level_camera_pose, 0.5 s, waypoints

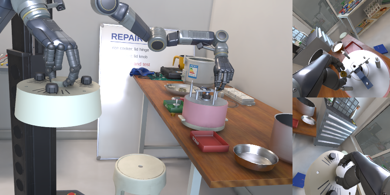R -189 154 632, 0 100 0, 89 0 -45, 32, tips 14 23 124, 24 70 125, 6 71 125, -10 43 56, -22 42 51. L 354 273 1221, 0 100 0, -9 0 100, 21, tips 15 -29 124, 24 -65 125, 6 -66 125, -10 -40 65, -22 -39 59. Base. Camera 460, 2 28 96, 100 -9 0
R453539408500600500589500455032t500500500i500500500m500500500r500500500l500500500 L589568555500600500491500600021t500500500i500500500m500500500r500500500l500500500 B500500500

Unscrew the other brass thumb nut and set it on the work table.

R453538408500600500589500455017t503526492i498487496m500487495l501499501 L589568555499600500491499600001t501488497i499508499m500506499r500500498l501500498
